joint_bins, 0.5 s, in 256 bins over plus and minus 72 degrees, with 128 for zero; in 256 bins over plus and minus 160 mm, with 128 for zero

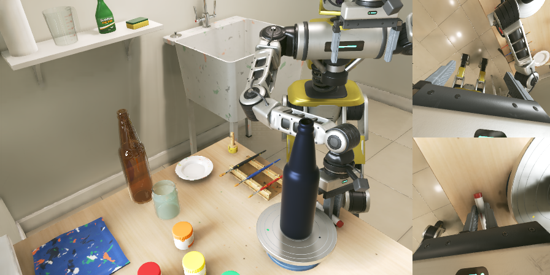R joints 72 13 -70 65 -122 89 10, 579 -79 768, 19 -3 -98, 58 -80 14, 16. L joints 140 1 -109 64 141 -99 59, 403 -26 1116, 0 0 -100, 0 -100 0, 110. Torso joints 285. Camera 1217 -258 1430, -82 -16 -55, -14 99 -8

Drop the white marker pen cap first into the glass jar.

133 129 130 131 131 134 129 0 128 128 128 128 128 128 128 255 128
